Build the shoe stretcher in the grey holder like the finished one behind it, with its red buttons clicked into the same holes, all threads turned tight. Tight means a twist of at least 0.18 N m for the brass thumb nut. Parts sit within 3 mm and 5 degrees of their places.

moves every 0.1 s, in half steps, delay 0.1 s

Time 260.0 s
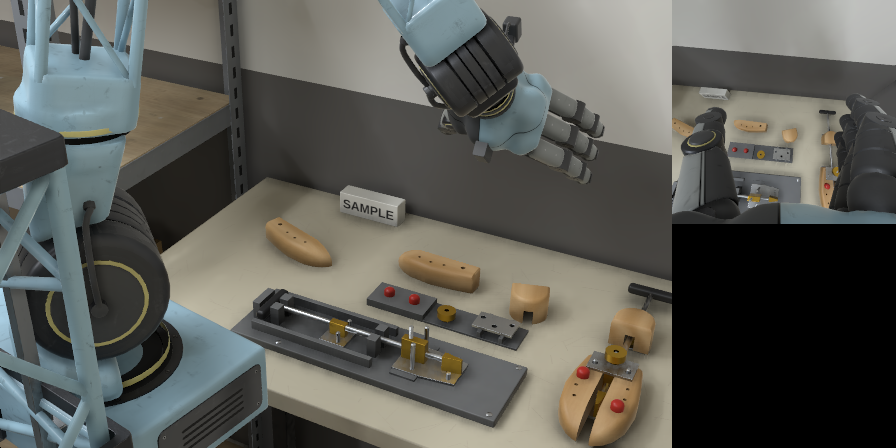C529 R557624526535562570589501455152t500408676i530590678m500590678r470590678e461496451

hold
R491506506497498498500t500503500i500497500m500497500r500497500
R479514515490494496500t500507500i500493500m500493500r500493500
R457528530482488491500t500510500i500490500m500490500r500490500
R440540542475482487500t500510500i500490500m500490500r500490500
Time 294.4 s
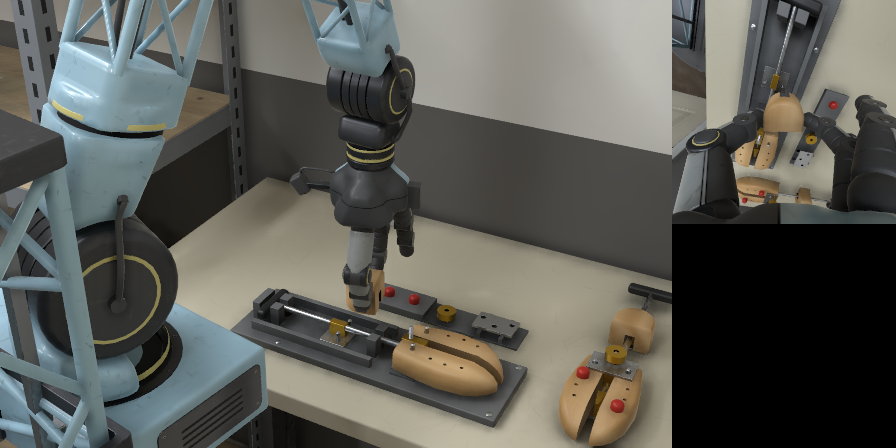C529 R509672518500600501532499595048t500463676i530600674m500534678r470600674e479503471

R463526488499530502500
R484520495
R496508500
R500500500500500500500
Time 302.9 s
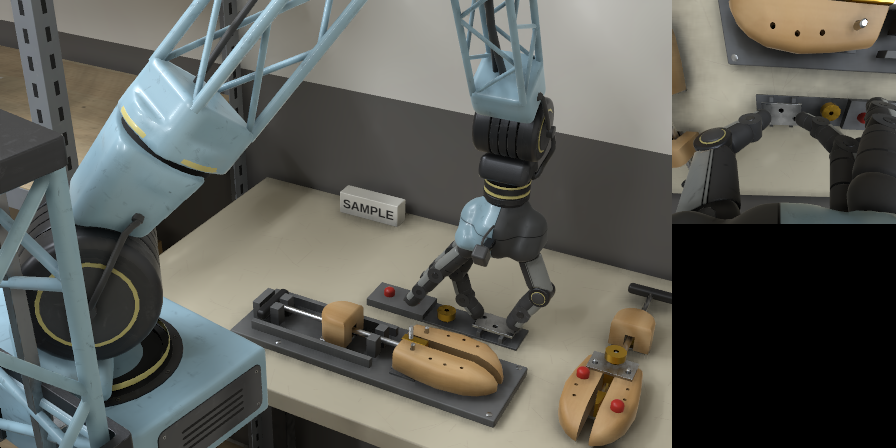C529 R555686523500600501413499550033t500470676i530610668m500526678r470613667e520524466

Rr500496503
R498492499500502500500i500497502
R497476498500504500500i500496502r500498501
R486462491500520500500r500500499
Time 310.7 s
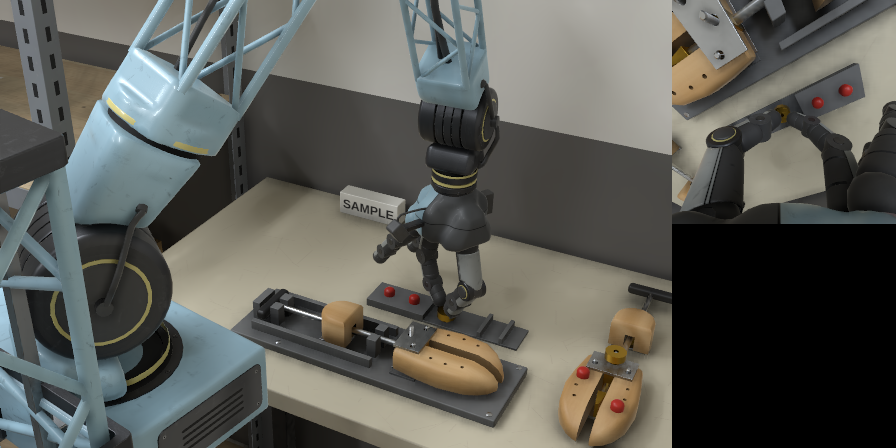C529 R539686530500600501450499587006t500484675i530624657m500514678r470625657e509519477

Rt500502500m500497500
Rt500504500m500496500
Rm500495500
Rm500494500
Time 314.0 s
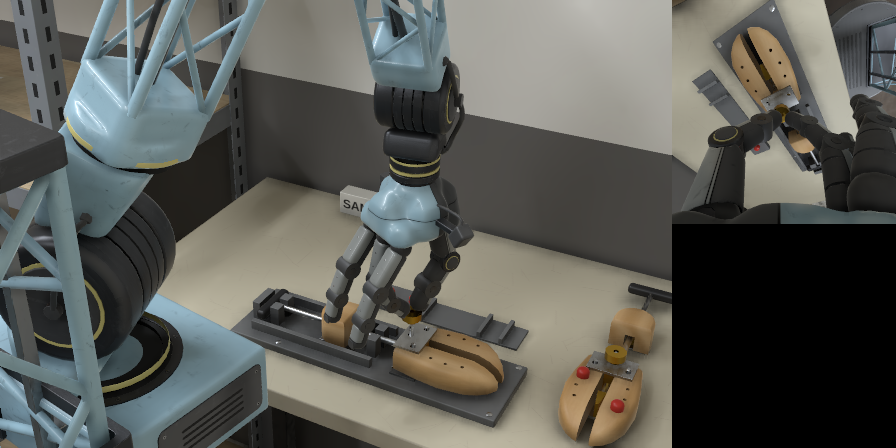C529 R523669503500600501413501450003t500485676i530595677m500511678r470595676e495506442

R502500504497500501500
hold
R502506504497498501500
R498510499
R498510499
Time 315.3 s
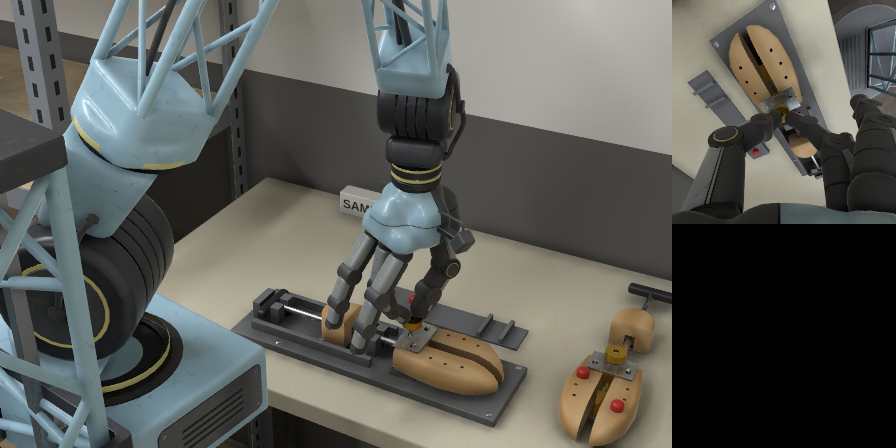C529 R524672504500600499414500449003t500485676i530595677m500511678r470595676e499508444

R500508500
hold
R500500500
hold
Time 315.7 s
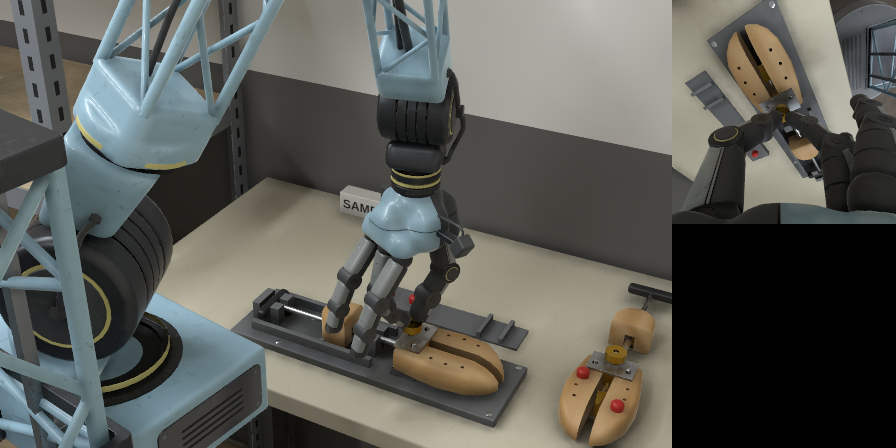C529 R524673504500600499414500450003t500486676i530595677m500512678r470595676e500508445

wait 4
R500500500500522500500t500516493i500500499m500475487
R499500502500546500500m500474486
R499500502500574500500
R498500503500594500500t500517492
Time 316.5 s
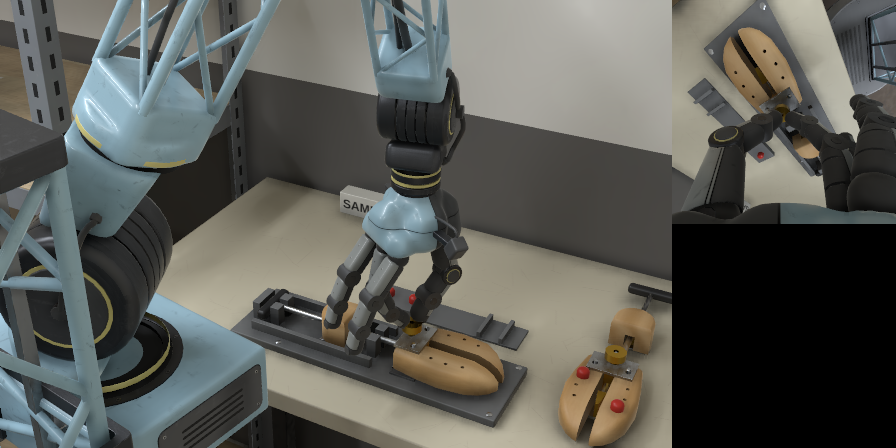C529 R524673504500600499407500463003t500486676i530594676m500511678r470595676e499508446

R498500503498604499500
R501500503498606499500
R501500503498606499500
R501500503501606498500
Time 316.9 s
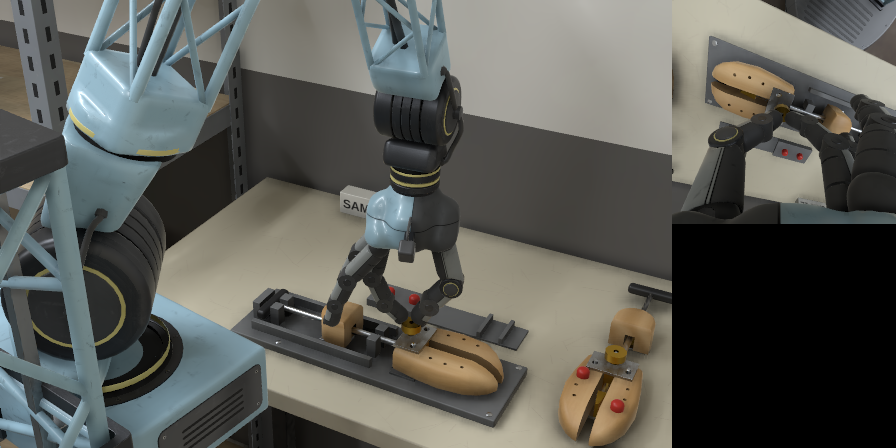C529 R524673504500600499405500530003t500486676i530595676m500511678r470595676e494506453

R501500503499606497500
R502500501498606499500
R502500501498606499500
R502500501500606500500
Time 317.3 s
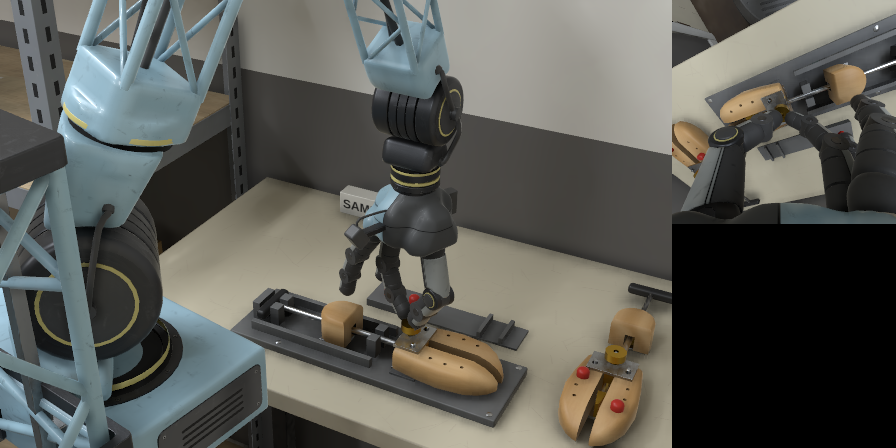C529 R524673505500600499443501582003t500486676i530595676m500511678r470595676e489504460

R502500501499606497500
R503500499498606499500
R503500499498606499500
R503500499498606499500
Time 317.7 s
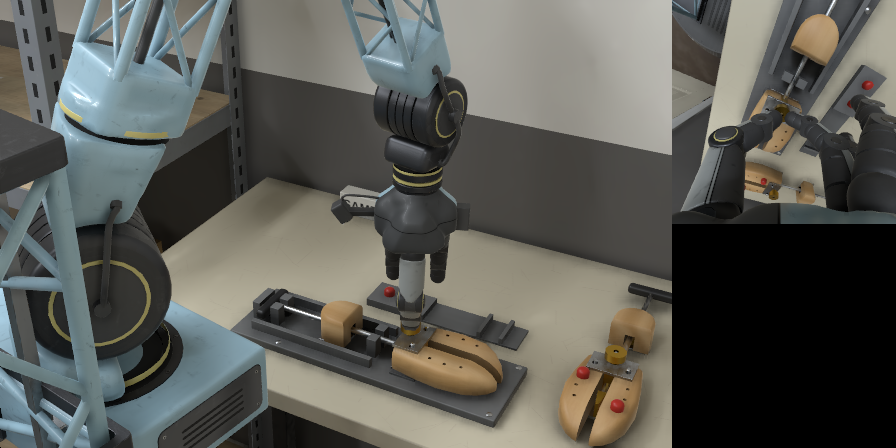C529 R525673505500600499523501597003t500486676i530595676m500511678r470595676e486504465

R503500499499606497500
R501500498499606497500
R502500497499606497500
R502500497498606499500
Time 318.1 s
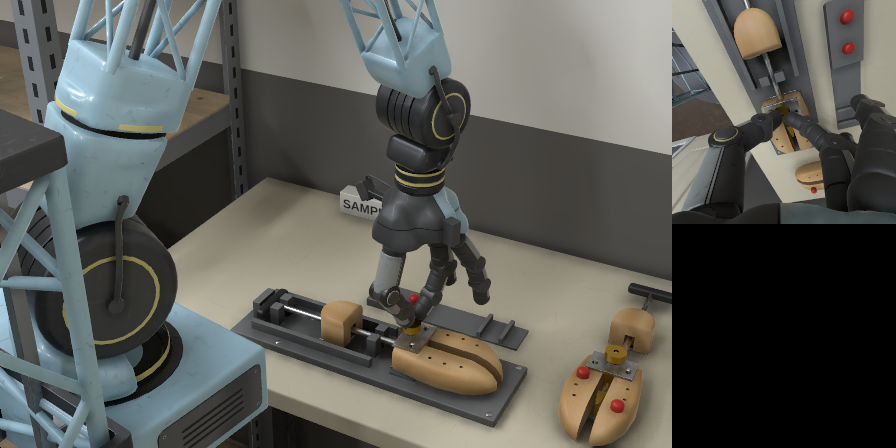C529 R525673505500600500583500556003t500486676i530595676m500511678r470595676e482504470

R501500498498606499500
R499500497499606497500
R499500497499606497500
R499500497499606497500
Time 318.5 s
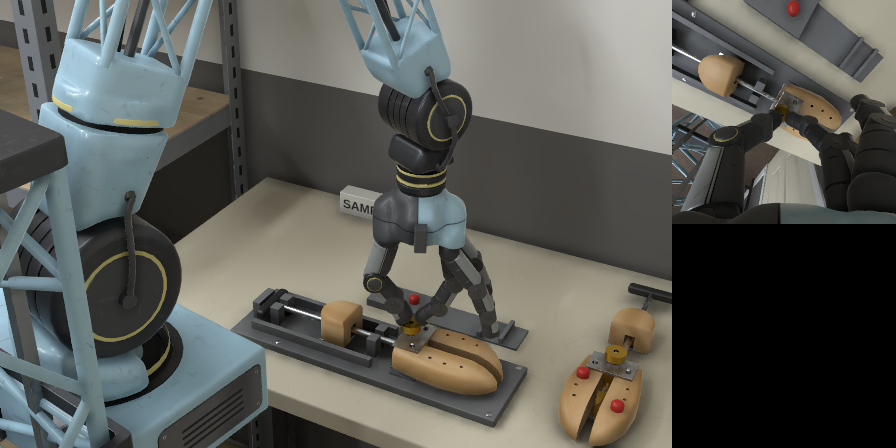C529 R525673504500600500599500485003t500486676i530595676m500511678r470595676e478504475

R499500497498606499500e485502519
R499500497498606499500
R499500497499606497500
R498500499498606496500
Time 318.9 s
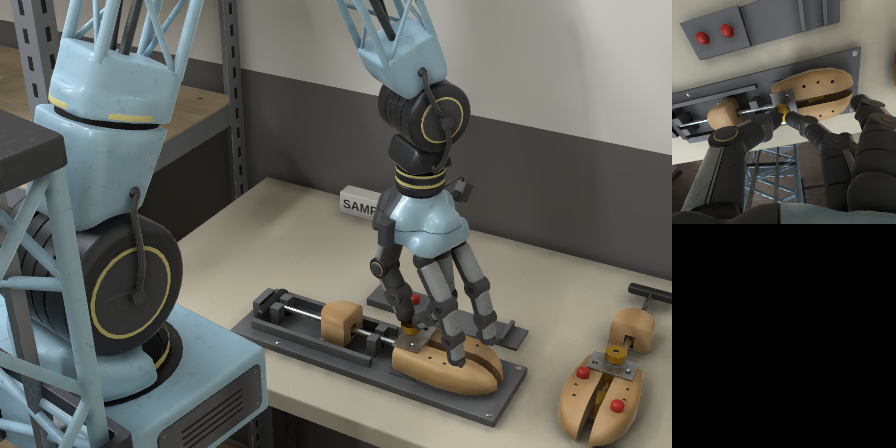C529 R525673504499600500563500422003t500486676i530595676m500511678r470595676e475504479

R497500501498606496500
R497500501498606499500
R497500501498606499500
R497500501498606499500
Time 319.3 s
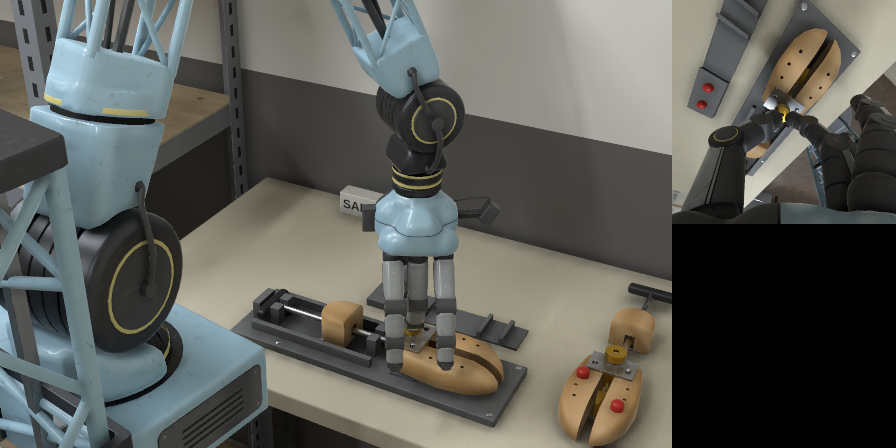C529 R524674503500600500493500400003t500486676i530595676m500512679r470595676e471504485

R497498501499606497500
R497498501499606497500
R498498503501608498500
R498498503500586500500e483508527
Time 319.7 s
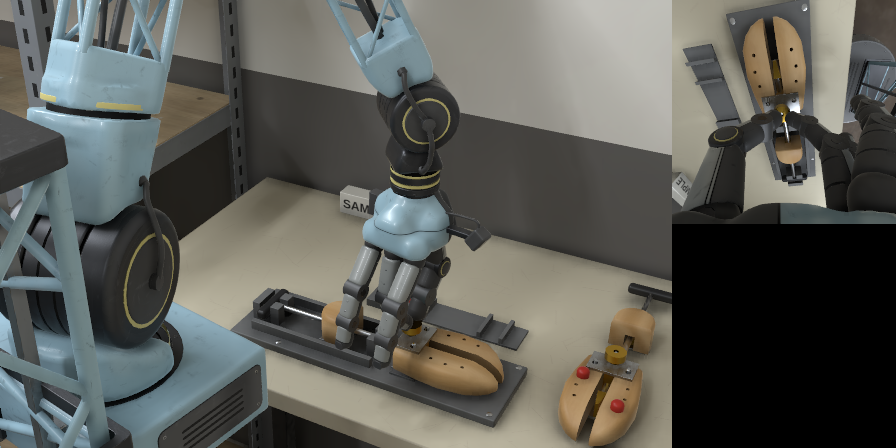C529 R524674503500600499427500432003t500486676i530595676m500512678r470595676e466506491

R499498502500546500500
hold
hold
R500498500500500500500
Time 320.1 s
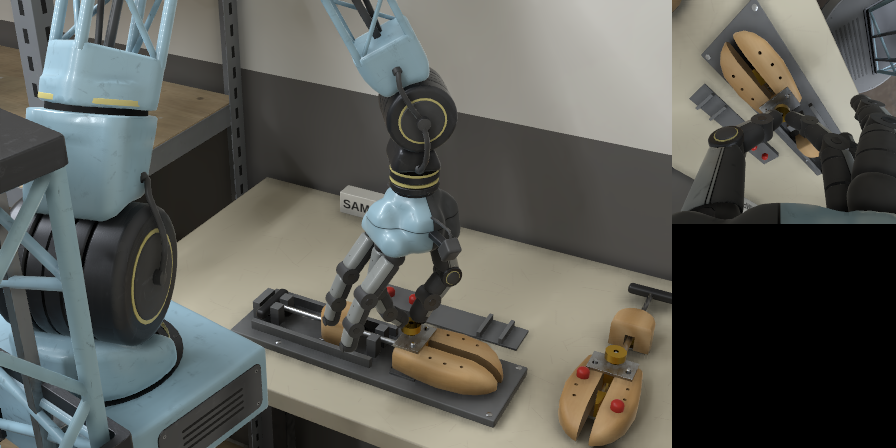C529 R524674504500600500406500465003t500486676i530595676m500512678r470595676e463507495

hold
hold
R503498499500478500500e498502503
R503500499500450500500t500512494i500507497m500481490r500508496
R503498499500420500500t500502498i500520489m500494496r500517491
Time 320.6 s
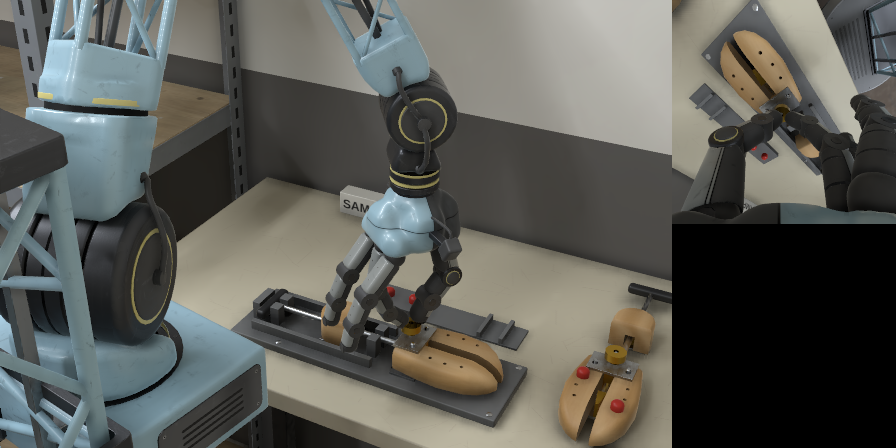C529 R524674504500600499406500465003t500486676i530595676m500512678r470595676e463507495

R503494499502402501500t500496500i500523486m500504499r500522487
R504494498501394503500t500495501i500519487m500505500r500519487
R503496499499394502500t500494501i500513490m500505500r500514489
R501500498499394502500t500497501r500509492
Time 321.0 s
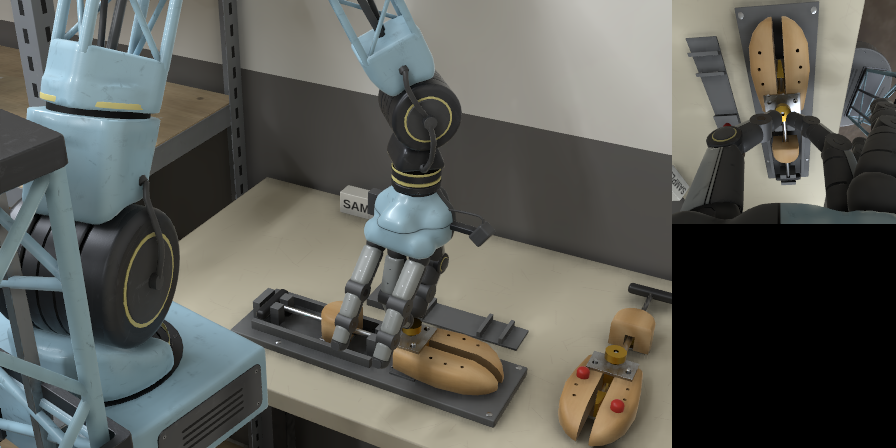C529 R524673504500600500441500420005t500485675i530614665m500513677r470613666e467505489

R500500500502394501500m500501500
R501498498502394501500
R503500499501396503500i500501499
R502500501501396503500
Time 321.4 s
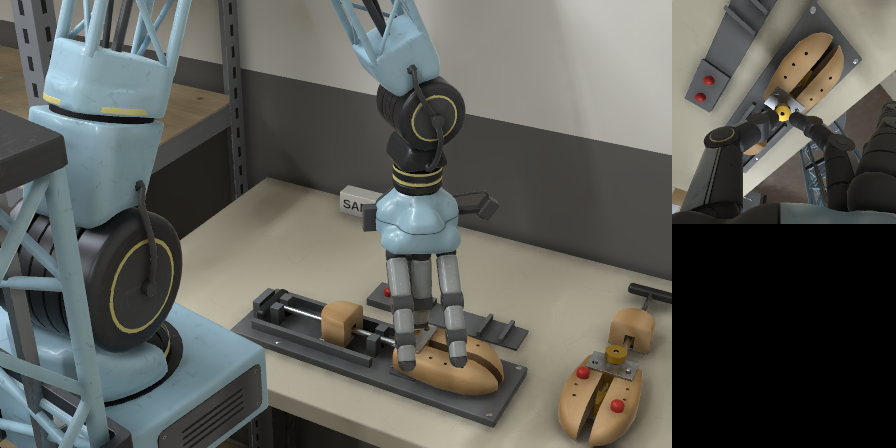C529 R525673504500600499520499402013t500481676i530624658m500517678r470624657e471504483

R502500501501396503500
R502500501502394501500
R501500503502394501500
R500500500501396503500
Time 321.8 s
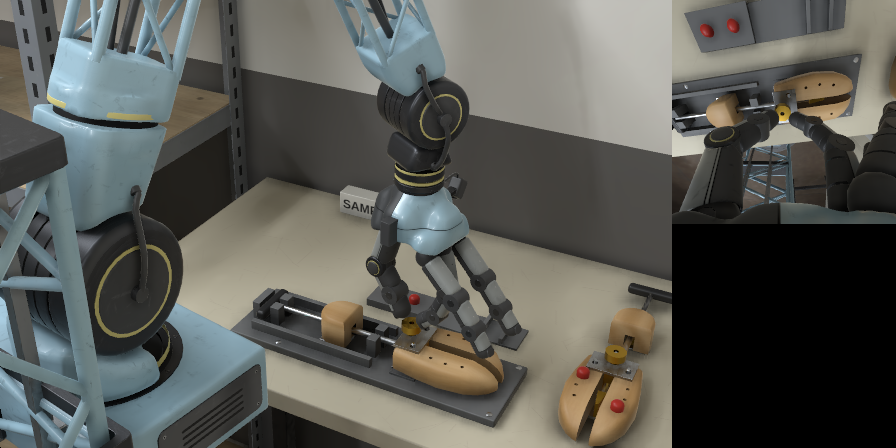C529 R525673504500600499575500434013t500481676i530625657m500517678r470624657e475504479

R500500500501396503500
R499500502502396501500
R501500503502396501500
R499500502499396502500
